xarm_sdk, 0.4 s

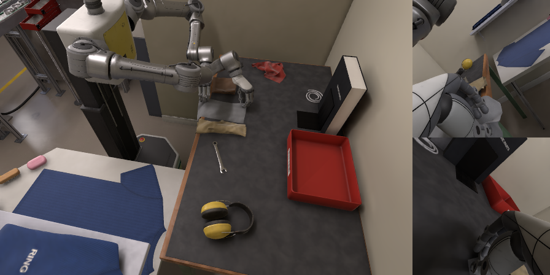R 706 44 947, 0 -25 -97, 82 -56 15, 14, tips 16 35 135, 25 66 136, 6 66 136, -11 66 131. L 484 40 950, 5 -31 -95, -16 94 -31, 18, tips 16 -33 134, 25 -67 135, 6 -68 135, -11 -68 131. Base. Camera 689 -902 1820, -12 61 -78, 98 19 -1
right.set_servo_cartesian([706.2, 44.0, 946.7, 171.3, 12.0, 53.9])
right.set_gripper_position(117)
right.move_thumb(16.0, 35.4, 134.7)
right.move_index(24.8, 65.7, 135.5)
right.move_middle(6.4, 66.0, 135.5)
right.move_ring(-11.3, 66.5, 131.0)
left.set_servo_cartesian([484.1, 39.9, 949.9, -161.9, -0.1, -170.4])
left.set_gripper_position(147)
left.move_thumb(15.7, -33.5, 134.2)
left.move_index(24.9, -67.5, 134.8)
left.move_middle(6.4, -67.7, 135.0)
left.move_ring(-11.2, -68.5, 131.1)
base.move(0.0, 0.0, 0.0)

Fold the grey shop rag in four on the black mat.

right.set_servo_cartesian([708.3, 55.3, 958.6, 171.3, 12.1, 54.4])
right.set_gripper_position(238)
right.move_thumb(15.3, 27.9, 134.7)
right.move_index(24.7, 72.8, 135.5)
right.move_middle(6.4, 73.4, 135.4)
right.move_ring(-11.3, 73.9, 131.1)
left.set_servo_cartesian([484.4, 54.4, 958.5, -162.0, -0.1, -170.4])
left.set_gripper_position(240)
left.move_thumb(15.0, -28.0, 134.1)
left.move_index(24.8, -73.2, 134.8)
left.move_middle(6.4, -73.4, 134.9)
left.move_ring(-11.2, -74.7, 131.1)
base.move(-0.1, 0.0, 0.0)
